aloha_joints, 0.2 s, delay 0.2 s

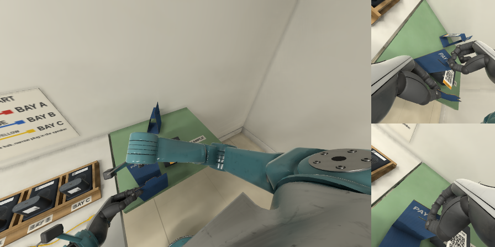R joints 46 13 -56 121 11 -110 68, 434 -32 161, 1 10 -100, 100 -10 0, 0, tips 17 40 108, 22 43 98, 6 45 63. L joints -3 33 -32 134 40 -40 104, 330 5 165, 2 -100 0, -78 -1 63, 0, tips 13 -42 124, 17 -51 125, 6 -45 62. Torso joints 331. Base. Camera 128 -45 593, 62 -40 -68, -54 -84 0
[-0.057, 0.567, -0.558, 2.342, 0.700, -0.706, 1.823, 0.00, 0.013, -0.042, 0.124, 0.017, -0.051, 0.125, 0.006, -0.045, 0.062, 0.796, 0.230, -0.971, 2.111, 0.184, -1.920, 1.183, 0.00, 0.017, 0.040, 0.108, 0.022, 0.043, 0.098, 0.006, 0.045, 0.063, 0.331, 0.000, 0.000, 0.000]

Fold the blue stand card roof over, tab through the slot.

[0.091, 0.524, -0.530, 2.274, 0.872, -0.966, 2.018, 0.00, 0.022, -0.070, 0.110, 0.022, -0.024, 0.111, 0.006, -0.045, 0.062, 0.785, 0.235, -0.982, 2.094, 0.180, -1.902, 1.183, 0.00, 0.020, 0.059, 0.096, 0.022, 0.039, 0.102, 0.006, 0.044, 0.064, 0.331, 0.000, 0.000, 0.000]
